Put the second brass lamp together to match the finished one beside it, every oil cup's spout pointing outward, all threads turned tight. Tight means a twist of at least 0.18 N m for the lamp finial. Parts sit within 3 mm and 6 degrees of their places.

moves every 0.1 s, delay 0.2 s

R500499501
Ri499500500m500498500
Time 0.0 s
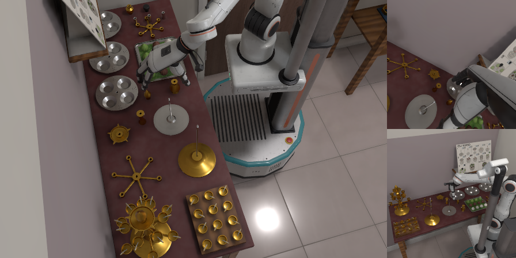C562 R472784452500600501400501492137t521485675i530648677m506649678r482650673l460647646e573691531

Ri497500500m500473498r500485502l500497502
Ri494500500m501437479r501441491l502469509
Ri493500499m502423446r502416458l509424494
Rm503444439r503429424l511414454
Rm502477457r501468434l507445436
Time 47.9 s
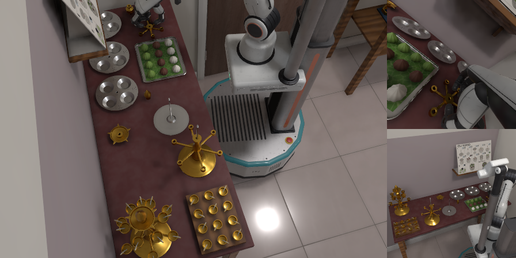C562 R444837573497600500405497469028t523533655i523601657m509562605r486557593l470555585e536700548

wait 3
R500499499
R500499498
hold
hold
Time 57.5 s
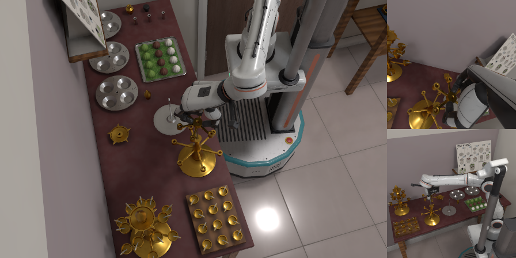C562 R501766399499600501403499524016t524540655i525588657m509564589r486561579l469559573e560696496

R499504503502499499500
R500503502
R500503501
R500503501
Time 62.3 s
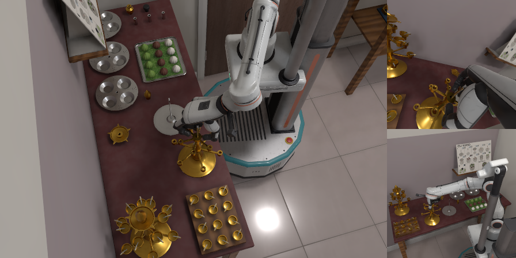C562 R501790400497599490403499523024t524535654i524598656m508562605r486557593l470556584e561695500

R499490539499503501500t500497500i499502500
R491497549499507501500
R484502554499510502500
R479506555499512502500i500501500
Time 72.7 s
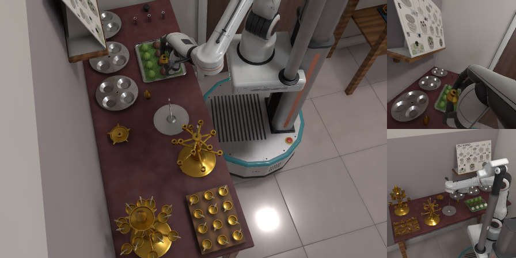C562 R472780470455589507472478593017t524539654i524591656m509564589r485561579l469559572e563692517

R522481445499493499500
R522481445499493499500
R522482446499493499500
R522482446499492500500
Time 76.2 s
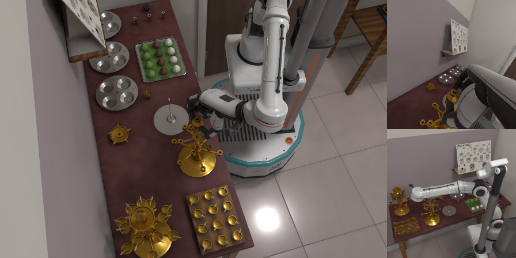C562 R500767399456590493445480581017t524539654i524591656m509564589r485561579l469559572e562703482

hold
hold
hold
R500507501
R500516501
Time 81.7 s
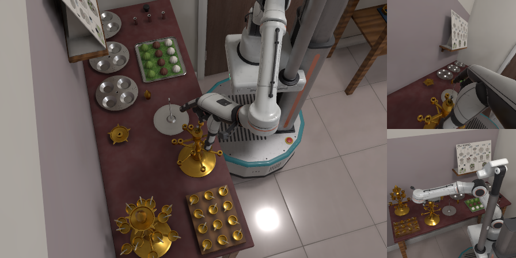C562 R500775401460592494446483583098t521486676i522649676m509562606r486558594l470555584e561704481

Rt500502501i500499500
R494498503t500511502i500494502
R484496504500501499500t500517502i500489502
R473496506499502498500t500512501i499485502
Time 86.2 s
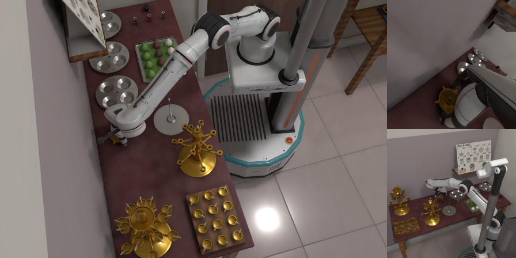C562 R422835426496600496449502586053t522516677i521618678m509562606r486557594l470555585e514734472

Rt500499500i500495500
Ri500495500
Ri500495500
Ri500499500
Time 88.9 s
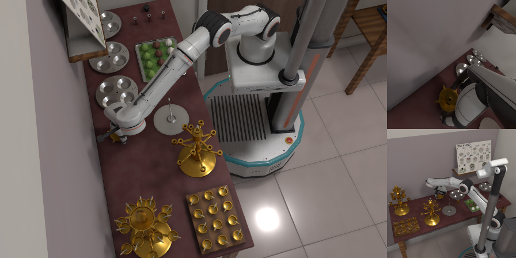C562 R423830426496600496449502586045t522520677i521608678m509564589r485560580l469559572e515732473

R529465491499498501500
R537462488500498501500
R540459486500498500500
R540458486500497499500
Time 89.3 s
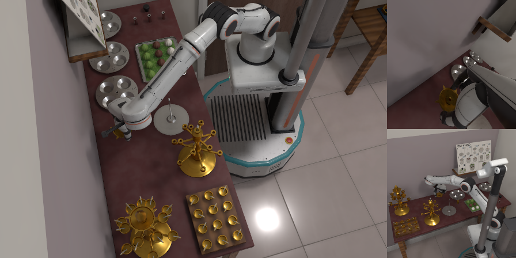C562 R432815422495600494448502585045t522520677i521608678m509564589r485560580l469559572e525721476

R540457487501496499500
R540456487501497499500
R540455487501497498500
R539455488501497498500
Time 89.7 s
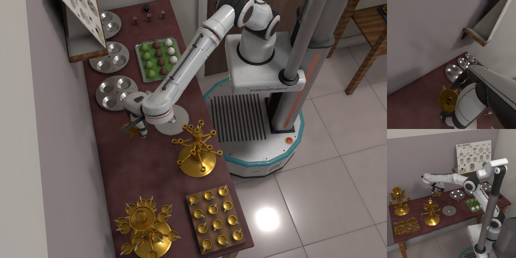C562 R449798416495600495443502582045t522520677i521608678m509564589r485560580l469559572e536712479

R540456487500497498500
R541456487500497499500
R541458487500498499500
R543459486500498498500
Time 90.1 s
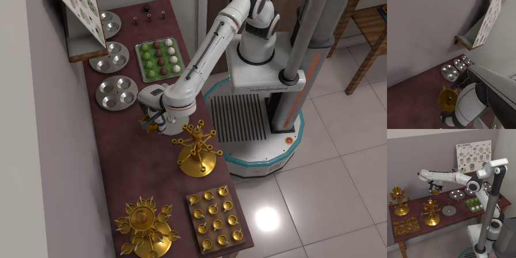C562 R467778410496600494440502580045t522520677i521608678m509564589r485560580l469559572e544707482

R544463486500498498500
R544469487500498499500
R543476488501498499500
R539484490501498499500
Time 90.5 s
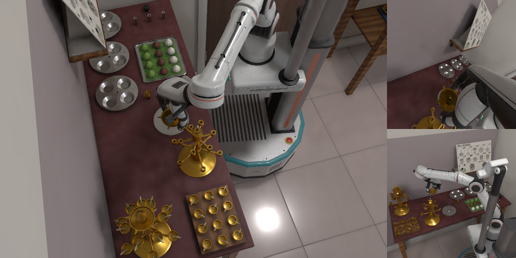C562 R483763405497600494438503578045t522520677i521608678m509564589r485560580l469559572e549705482

R530495493501498499500
R520504496
R511507498500499499500
hold
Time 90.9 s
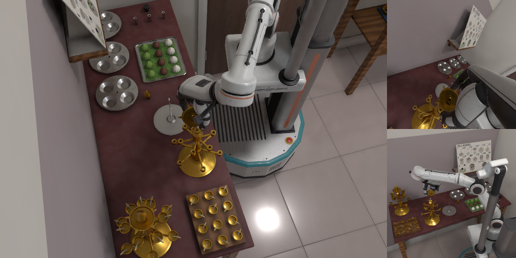C562 R500757401497600495435502576045t522520677i521608678m509564589r485560580l469559572e555704481

hold
R500498501500500500500
R500499501
hold
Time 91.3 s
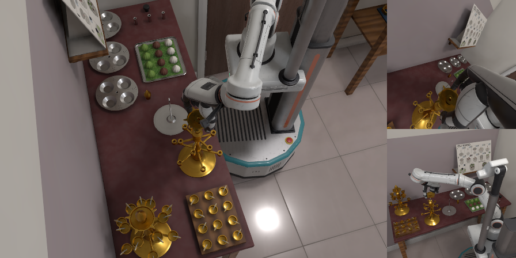C562 R502758400497600495435502576045t522520677i521608678m509564589r485560580l469559572e556704481

R499501500499501499500
R498502499499501498500
R497503499
R498504500
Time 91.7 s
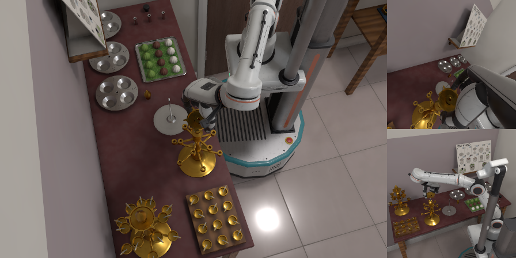C562 R502758400498600495435502576045t522520677i521608678m509564589r485560580l469559572e556705481

R500504501499500500500
R501503502
R501503502
R500504501
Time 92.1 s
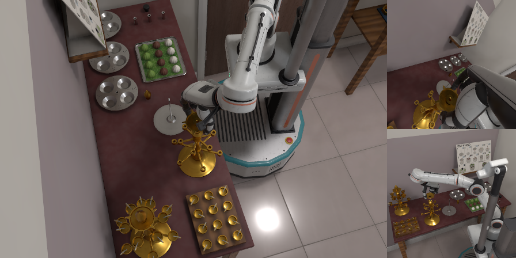C562 R501761399499600494435504576045t522520677i521608678m509564589r485560580l469559572e555705481

R500504501
R501503501
R501503501
R500504501
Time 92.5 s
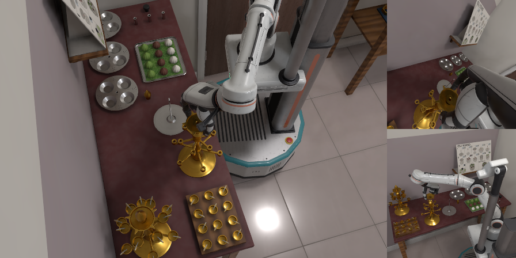C562 R501763399499600494436504576045t522520677i521608678m509564589r485560580l469559572e555705481

R500503502
hold
hold
hold
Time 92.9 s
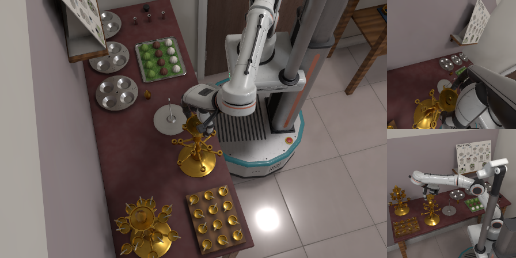C562 R501765399499600494435504576045t522520677i521608678m509564589r485560580l469559572e555705481

hold
hold
R500499501
R500500501
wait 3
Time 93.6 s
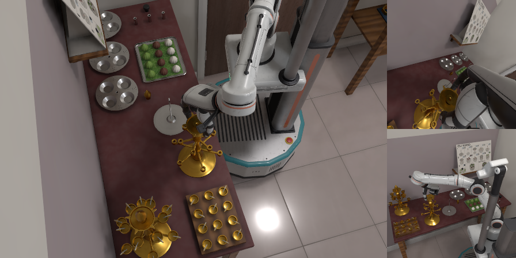C562 R501765399499600494435504576045t522520677i521608678m509564589r485560580l469559572e555705481

R500505502
R500511502
R500512502
R501508502
R501503502
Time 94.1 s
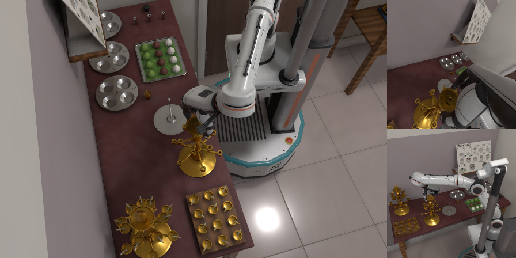C562 R501768399499600494435504576045t522520677i521608678m509564589r485560580l469559572e555705481

hold
hold
R500499501t501509499i501491499
Rt501500500i500499500
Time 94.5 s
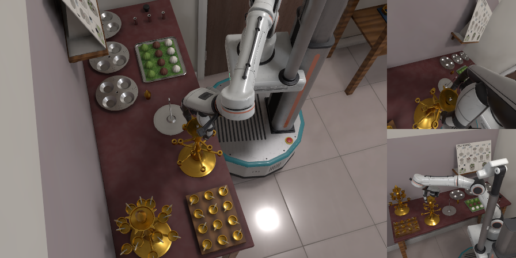C562 R501771399499600494435504576045t522520677i521607678m509564589r485560580l469559572e555704481

Rt500499500i500501500
Rt500499500i500502500
Rt499499500i500502500
Rt500498500i500502500
Rt500493500i500509500m500499506r500500504l501498503
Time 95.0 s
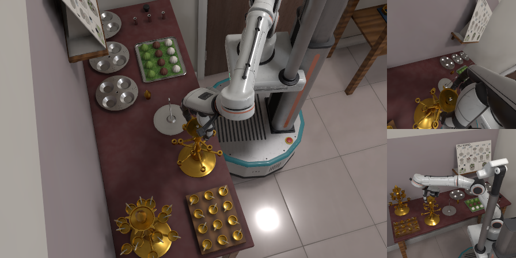C562 R501771399499600494435504576049t522517677i521610678m509564589r485560580l469559572e555704481

Rt500493500i500508500m500499508r500498505l501496505
Rt500497500m500499508r501496506l501497507
Rt500502500m500500509r500498507l500499504
Rt500503500m500500508r500499506l501500503
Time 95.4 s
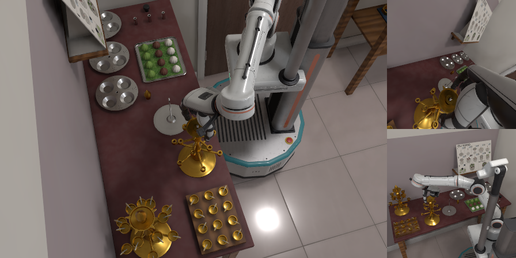C562 R501771399499600494435504576057t522512677i521617678m509563594r486559583l469557575e555704481

Rm500500506r500501505l501500502
R500497501m500500503r500500503l501500502
R500494501r500500503l500500502
R501490502l500500503
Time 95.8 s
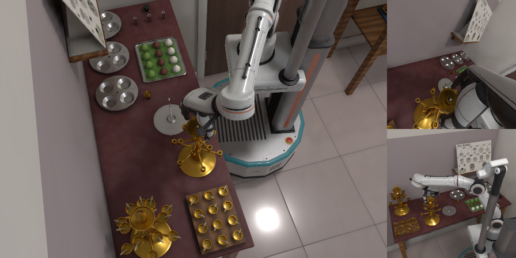C562 R501771399499600494435504576056t522513677i521619678m509562604r486557591l470556580e555704481

R501486502
R498483503l501500502
R494481505
R486483512
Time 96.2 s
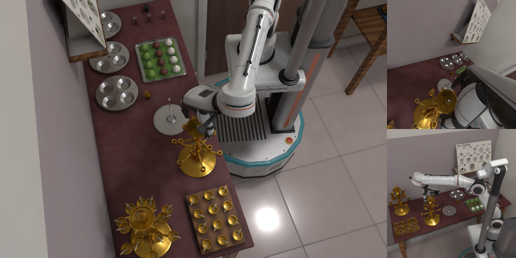C562 R501767400499600494435504576056t522514677i521619678m509562605r486557594l469556584e555704481

R477490520501500500500
R468499528501499500500t500506500i500494500
R462508534501499500500t500511500i500488500
R461516538501499500500t500512500i500488500
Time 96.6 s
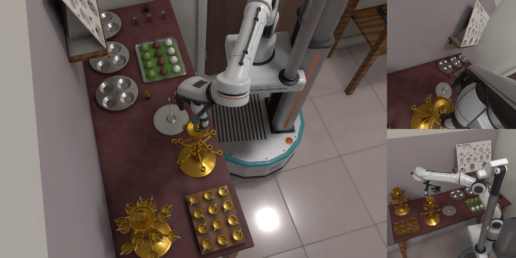C562 R493760406499600495435504576056t522514677i521618678m509562605r486557594l470556584e553702486

R465525538502499500500t500511500i500488500
R469532538t500510500i500495500
R472537538502500502500t500508500i500495500
R473537539502499502500t500503500i500496500
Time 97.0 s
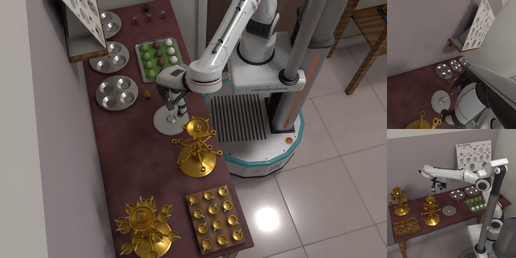C562 R477769421501600496434503575035t522527677i521604678m509562605r486557594l470556584e550699495

R474536538i500498500
R475536540501499502500t500506499i500493499m500500499r500500498l500500499
R477536542501498502500t500502500i500498500m500500501r500501500l500500501
R479536544501498501500t500507499i500493499m500500498r500501498l500500498
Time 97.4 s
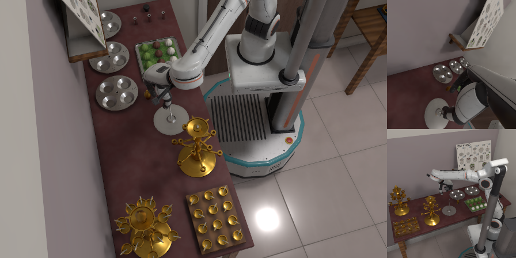C562 R466784435500600498433502574028t522532677i522600678m509562605r486557594l470556584e549697499

R481536543501498501500t500498500i500502500m500500501r500500501l500500501
R483537542501498501500
R486538541501498501500
R488535537
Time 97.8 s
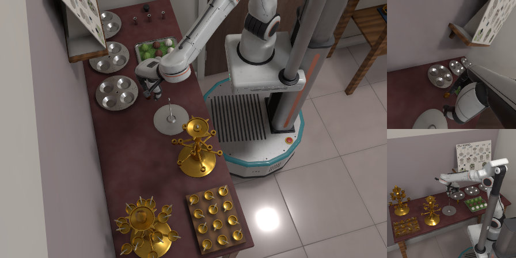C562 R455802456500600499430501571022t522537676i522597677m509562604r486557593l470556584e547696505

R490530531501499501500
R493524523
R496520516501499501500
R498513509
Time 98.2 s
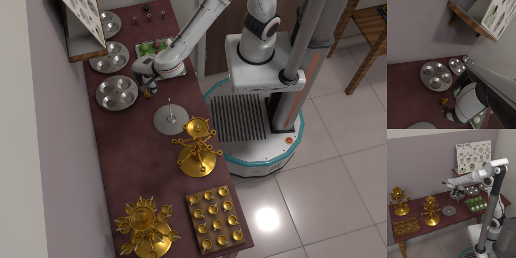C562 R450815469500600500428501570026t522534676i522599678m509562605r486557594l470556585e545696507

hold
R501500501
R501500501500500500500
R501500501
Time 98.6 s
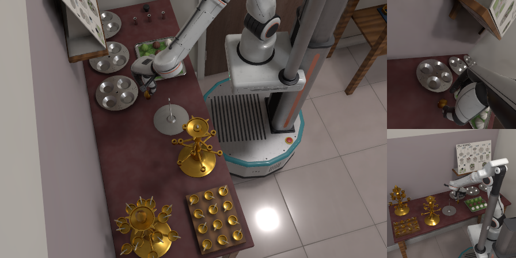C562 R448821473500600500428500569026t522534676i522599678m509562605r486557594l470556585e542697506

hold
R501501500
R501505500
R501510501
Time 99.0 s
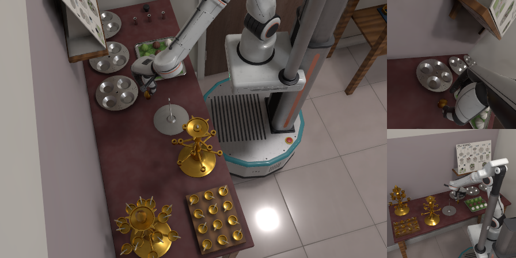C562 R448821473500600500428500569026t522534676i522599678m509562605r486557594l470556585e542697506

R500514501
R500516501
R500517501
R501514501
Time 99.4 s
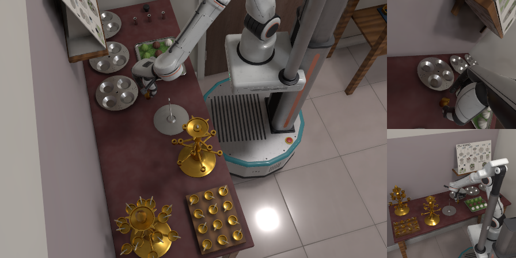C562 R448827473500600500428500569026t522534676i522599678m509562605r486557594l470556585e539699504

R501508501
R501504501
hold
hold
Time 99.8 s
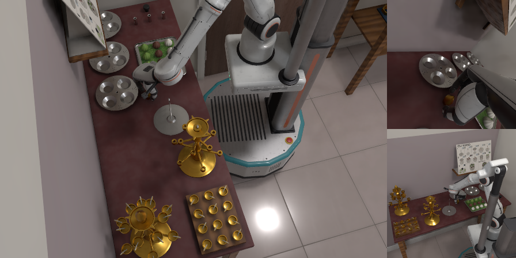C562 R449832473500600500428500569026t522534676i522599678m509562605r486557594l470556585e537700502

hold
Rt500504500i500497500
hold
hold
Rt499503500i499497500
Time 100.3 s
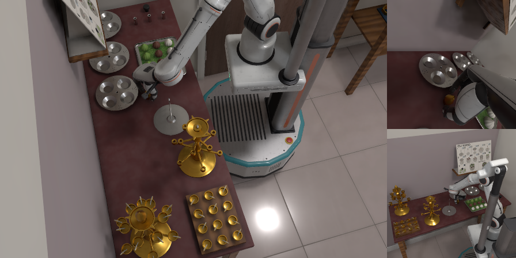C562 R449832473500600500428500569023t522536676i522598678m509562605r486557594l470556585e537700502

hold
Rt500503500i500497500
Rt500503500i500496500
Rt500498500
Ri500496500
Ri500496500
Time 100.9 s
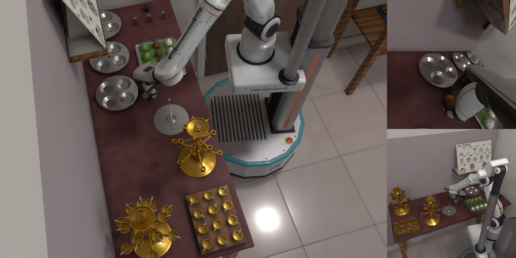C562 R449832473500600500428500569016t521540676i522593678m509562605r486557594l470556585e537700502

Ri500496500
Ri500496500
Ri499500500
Rt501504500i500497499m500500499r500500499l501500499
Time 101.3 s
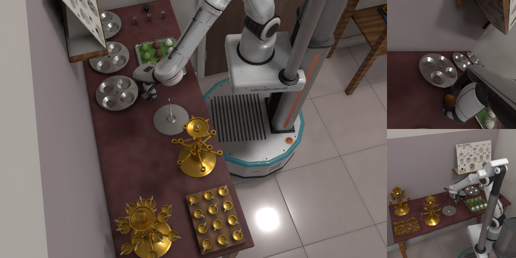C562 R449832473500600500428500569017t521538676i522588678m509562605r486557594l470556585e537700502

Rt501508499i501494498m500500496r500500496l501500496
Rt501510498i501491497m500499495
Rm500500495r500500496l501501496
Ri501491498m500500495r500500496l501501496
Rt500508498m500500496r500500496
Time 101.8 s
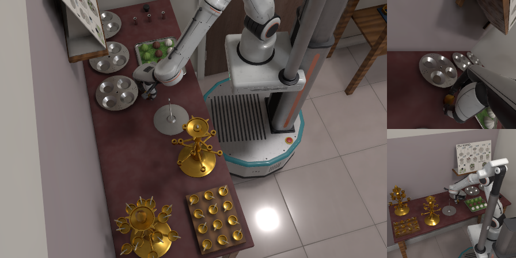C562 R449832473500600500428500569013t521540676i522587677m509562602r486557591l470556582e537700502

Rm500500496r500501496l500501497
Rm500500496r499501496l500501497
hold
Rt501509498m500500496r499501496l500501497
